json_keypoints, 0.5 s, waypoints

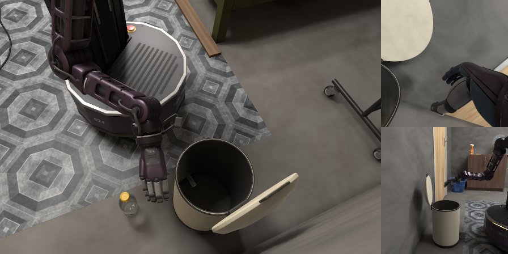R 391 -482 455, 25 -27 -93, 46 -81 36, 53, tips 12 7 105, 18 72 105, 3 72 105, -10 73 102, -23 75 92. Camera 481 -662 1137, -11 47 -87, 93 37 8
{"arm": {"points": [360.9, -449.8, 566.4, 373.8, -452.2, 441.6, 407.8, -511.7, 467.9], "thumb": [12.4, 6.5, 104.5], "index": [17.7, 72.4, 105.4], "middle": [3.4, 72.5, 105.4], "ring": [-10.5, 73.1, 102.3], "little": [-22.8, 75.0, 91.7]}}

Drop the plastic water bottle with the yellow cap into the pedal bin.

{"arm": {"points": [248.9, -440.4, 401.7, 252.6, -444.7, 276.3, 272.2, -511.3, 300.8], "thumb": [12.5, 6.2, 104.5], "index": [17.7, 72.6, 105.4], "middle": [3.4, 72.7, 105.4], "ring": [-10.4, 73.5, 102.3], "little": [-22.6, 74.2, 91.9]}}
